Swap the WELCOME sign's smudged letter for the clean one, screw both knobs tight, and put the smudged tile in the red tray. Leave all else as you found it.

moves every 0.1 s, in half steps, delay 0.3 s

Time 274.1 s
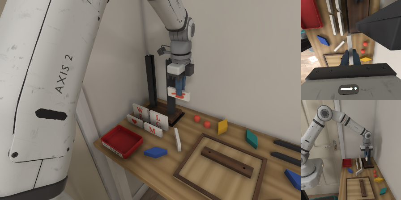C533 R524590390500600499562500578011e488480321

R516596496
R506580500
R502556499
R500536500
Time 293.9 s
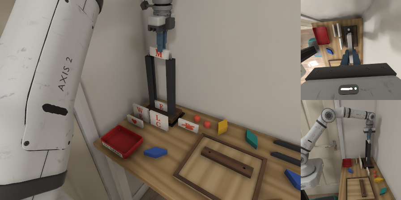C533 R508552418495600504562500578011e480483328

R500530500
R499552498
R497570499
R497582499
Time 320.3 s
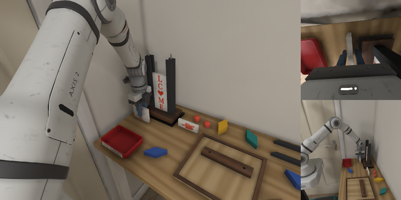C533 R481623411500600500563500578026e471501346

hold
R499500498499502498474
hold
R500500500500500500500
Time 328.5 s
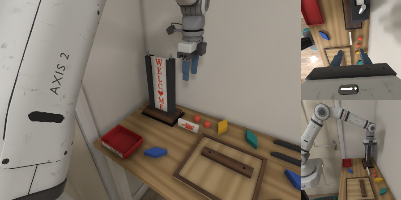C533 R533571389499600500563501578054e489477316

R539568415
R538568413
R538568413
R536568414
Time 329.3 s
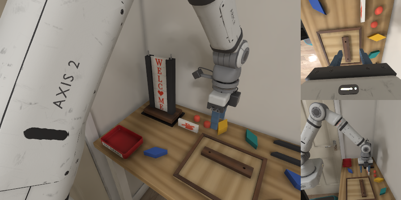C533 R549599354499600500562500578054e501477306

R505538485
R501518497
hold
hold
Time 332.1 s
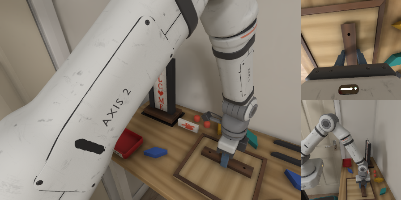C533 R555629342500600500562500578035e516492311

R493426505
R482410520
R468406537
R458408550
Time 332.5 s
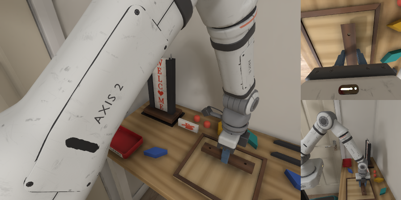C533 R554622343500600500562500578035e514488309

R452414556
R449418560
R446420563
R445420566
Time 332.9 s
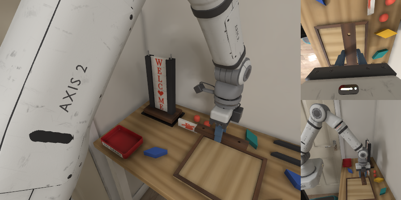C533 R549605349501600500562500578035e503478306

R447422565
R447422565
R447422567
R448422569
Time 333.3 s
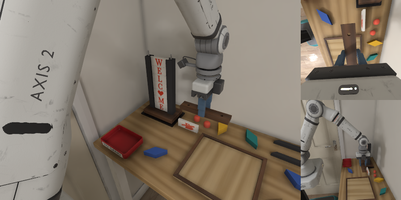C533 R538589361501600499562500578035e491472306

R448426569
R449426571
R447426571
R449428575501500502500
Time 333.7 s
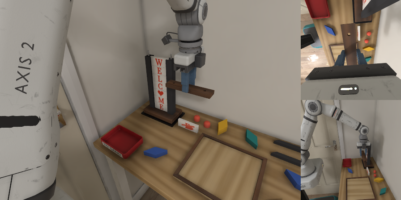C533 R526571376501600499562500578035e483469306

R452432578
R457438585
R461446589
R469462593
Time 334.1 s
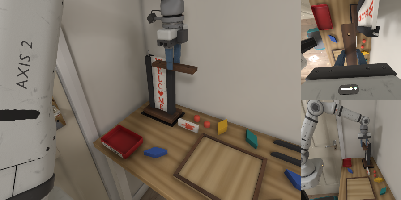C533 R515556391500600499563500578035e478470310

R479478591
R486498577
R490512556
R494522528
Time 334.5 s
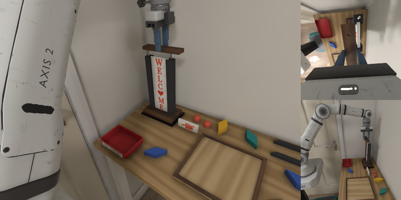C533 R508546409500600499563500578035e477476321

R497524510
R500516500
hold
hold
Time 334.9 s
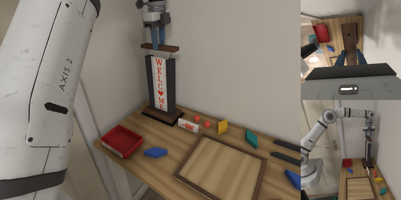C533 R506549419500600499563500578035e478485331

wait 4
R500504500499500498500
R501508502498500496500
R501512502
R500512500
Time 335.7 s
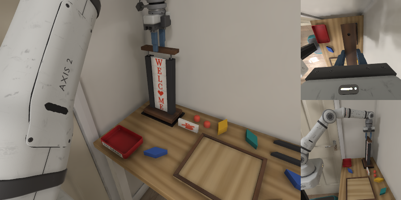C533 R506551419500600500563500578035e478485331

R499508498
hold
R500500500
hold
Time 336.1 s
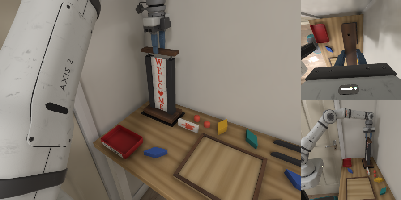C533 R506553420502600499563500578035e478486332

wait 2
R500508500
R500516500
R500524500
R500522500
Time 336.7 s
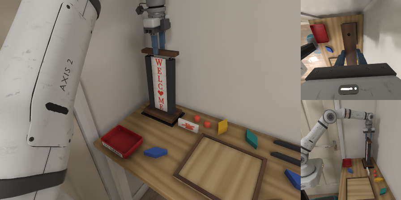C533 R506553420502600499563500578035e478486332

R499514498
hold
R499506498498500501500
hold
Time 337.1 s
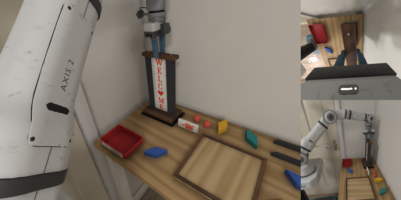C533 R506557420502600499563500578035e478486332

hold
R499506498500500500517
hold
hold
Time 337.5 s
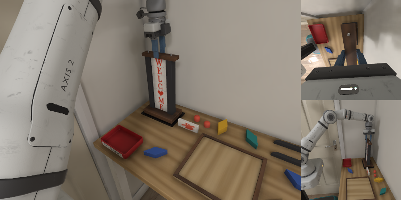C533 R506557420502600499563500578035e478486332

hold
R500498500
hold
R500498500
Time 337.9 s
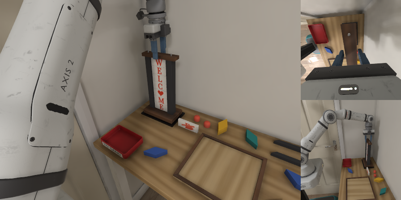C533 R506558420502600499563500578049e478486332

R500488500
R500472500
R501452497
R507438495500496500490
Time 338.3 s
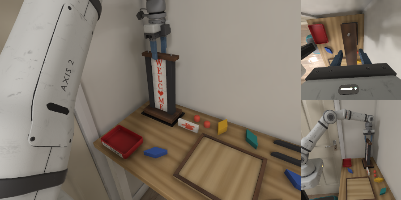C533 R506558420502600499563500578052e478486332

R529438482498488501500
R554452467498480501500
R574482453500472500500
R582508447500468500500
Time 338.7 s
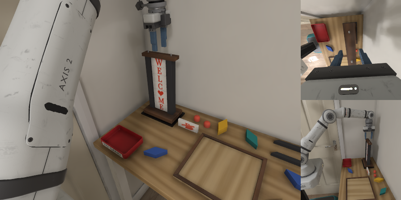C533 R507548419502600499561500579052e478485331

R578542448500468500500
R575566456501472502500
R564584461501476502500
R557592464500478500500
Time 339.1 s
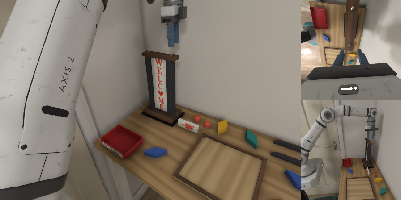C533 R520545411502600499547500588042e483483326

R550598469499480498500
R549600471500482500500
R545602473500484500500
R543602474500484500500
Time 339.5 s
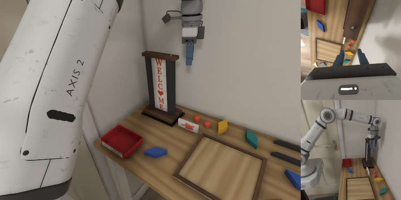C533 R535563402501600499528501596042e490483323

R538604476500484500500
R538606476502486499500
R536606477502486499500
R532606478500488500500
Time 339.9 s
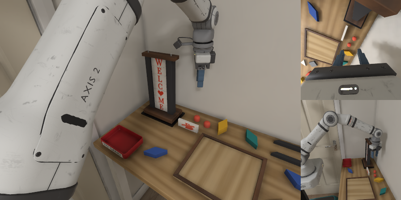C533 R544584397500600499517501599042e496488325

R526600485500490500500
R519590488500494500500
R510564494501496497500
R505540496
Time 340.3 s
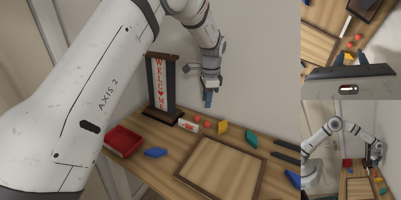C533 R551606392500600499507501600042e504496328

R502518499
hold
hold
hold
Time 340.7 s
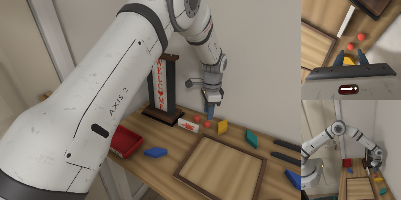C533 R553618391501600500505500600042e508503331

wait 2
R500512500
R500528500
R500548500499500503500
R500558500
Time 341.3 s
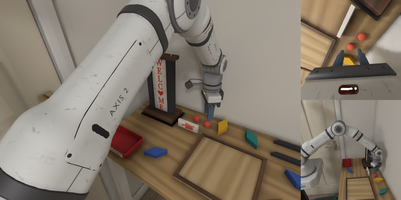C533 R553618391501600500505500600042e508504331

R500554500500500500500
R500540500
R500518500
hold
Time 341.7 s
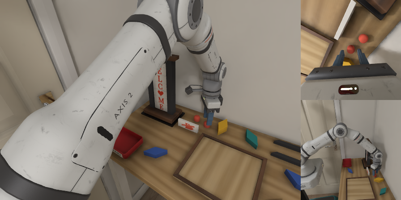C533 R553626391500600499505501600042e510509334

hold
R500500500500500500460
R500500500500500500460
R500500500500500500460
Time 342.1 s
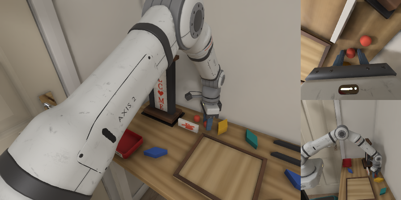C533 R553632391500600499505501600042e511512335

R500498500500500500466
hold
hold
hold
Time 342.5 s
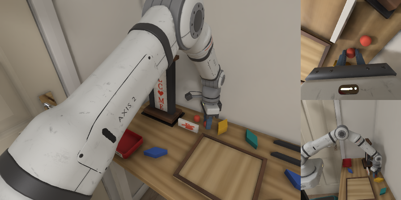C533 R553632391500600499505501600028e511513335

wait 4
R500486500
R500468500
R497440499500498500500
R491420495500496500500
R477402490500486500500
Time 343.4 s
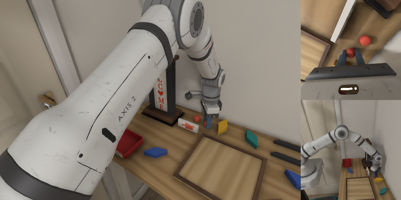C533 R553630392500600499505501600027e511512335

R458394483500478500500
R445394477500470500500
R437398474498466501500
R436400475498462501500
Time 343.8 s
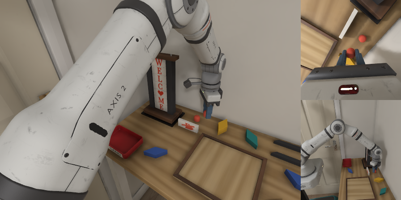C533 R550614390501600500498500600027e507502331

R433400478499462503500
R430400483499462503500
R432402491498460501500
R432402502500460500500
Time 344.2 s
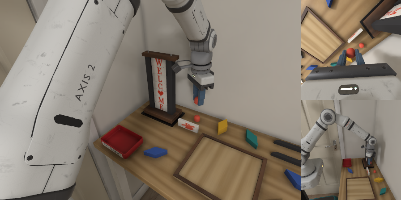C533 R538593385501600500474501597027e496485322

R431402511500460500500
R431404522501460502500
R433408536499460503500
R435414553498464501500
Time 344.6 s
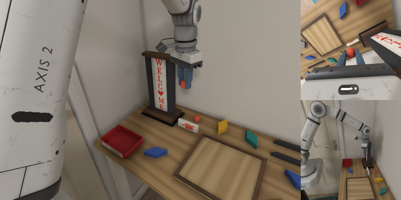C533 R524573384501600500449501586027e484473312

R439422568500466500500
R445432581500468500500
R453440591501470502500
R459452601501474502500
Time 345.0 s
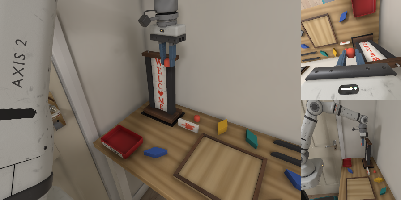C533 R510554392501600499428501569027e476469309

R463462606501478502500
R467472604500482500500
R472482596500484500500
R481498569502488499500
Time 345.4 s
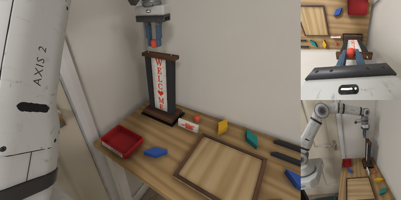C533 R501542411500600499415501553027e474475320

R489508541502492499500
R496508517
hold
hold
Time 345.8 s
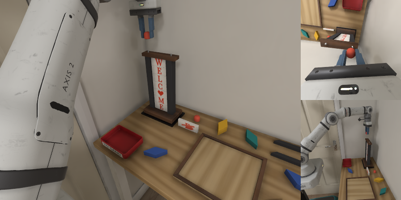C533 R495540427501600499410501544027e474490337

hold
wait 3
R500510500
R500524500
R500542500
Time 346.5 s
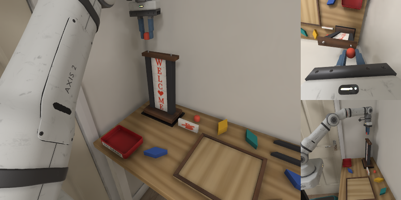C533 R495541429501600499410501543027e474492339

R500550500
R500544500
R500532500
R500520500
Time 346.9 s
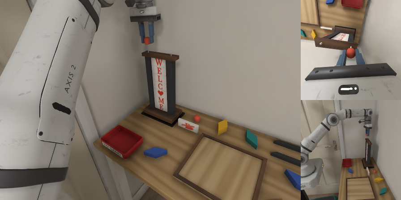C533 R495547429501600499410501543027e474492339

R500514500
R500508500
hold
hold
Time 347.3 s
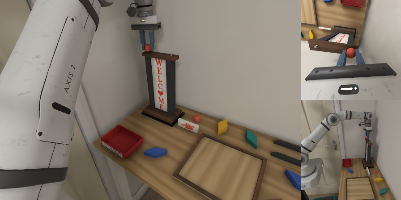C533 R495553429501600499410501543027e474492338

R500502500500546500500
R500502500500592500500
R500502500500618500500
R500502500501620502500
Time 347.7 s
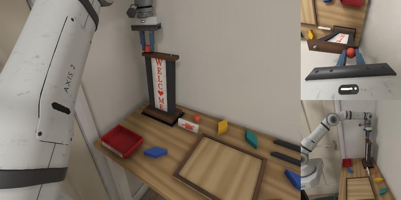C533 R495553429501600500411501545027e474492338

R500502500501622502500
R500502500500620500500
R500502500500620500500
R500502500500620500500
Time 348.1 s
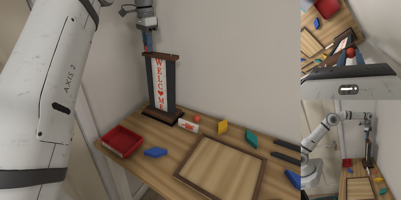C533 R495553429500600500470501595027e474492338

R500502500500622500500
R500502500500622500500
R500502500500620500500
R500502500500620500500
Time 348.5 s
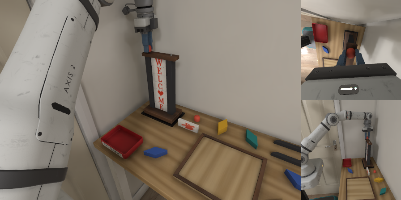C533 R495553429500600499550500586027e474492338

R500502500500620500500
R500502500500622500500
R501502502500622500500
R501502502500620500500
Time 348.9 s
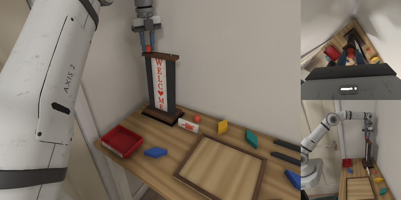C533 R495553429500600500598500520027e474492338

R501502502500620500500
R501502502500618500500
R501502502500610500500
R501502502500596500500
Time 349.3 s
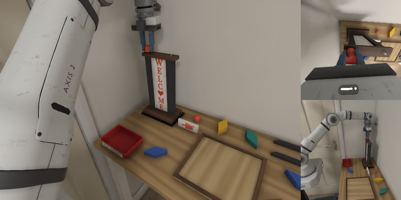C533 R495553429500600499581499441027e474492338

R501502502500572500500
R501502502500550500510
R501502502500528500508
hold
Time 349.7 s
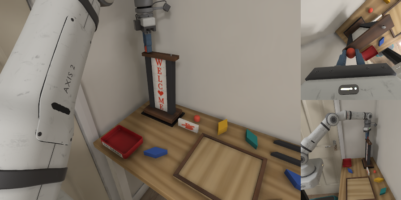C533 R495553429500600499522499402027e474492338

hold
hold
R499498498
hold
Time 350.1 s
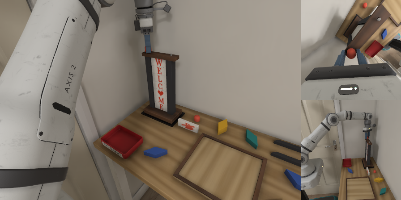C533 R495554429500600499505499400035e474492339

hold
R501498497500454500500
R501498497500406500500
R501498497500382500500
R499498498500380500500
